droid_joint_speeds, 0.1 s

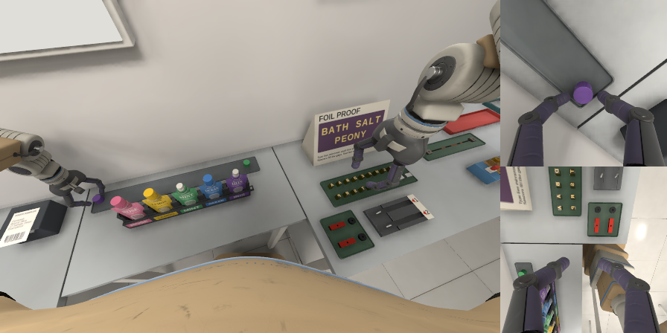R joints 122 44 -103 129 -83 23 -22, 308 -276 300, 0 0 -100, -96 -26 0, 41, tips 0 -29 146, 0 28 147. L joints 75 52 -120 37 -54 26 61, 364 613 38, 0 0 -100, -91 42 0, 39, tips 0 28 146, 0 -28 147. Torso joints 585. Base. Head 0 55. Camera 89 2 644, 57 0 -82, 0 -100 0

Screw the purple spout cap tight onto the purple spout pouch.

[0.00, 0.00, 0.00, 0.00, 0.00, 0.00, 0.00, 0.68, 0.000, 0.000, 0.000, 0.000, 0.000, 0.000, -0.10, -0.08, -0.02, -0.12, 0.08, 0.07, 0.03, 0.69, 0.000, 0.000, 0.000, 0.000, 0.000, 0.000, 0.000, 0.000, 0.000, 0.00, 0.00, 0.00]
